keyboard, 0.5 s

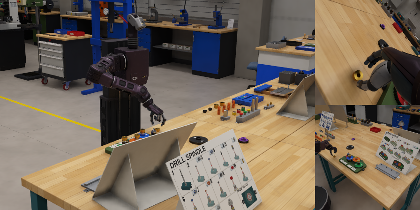R 13 762 2166, 0 100 0, 96 0 -28, 41, tips 13 13 104, 20 66 105, 5 67 105, -8 34 55, -18 33 50. Base. Camera 1671, 0 29 96, 100 -2 0

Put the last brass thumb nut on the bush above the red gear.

> f19 x10 thumb 0 6 0 index 0 -3 -1 middle 0 -3 0
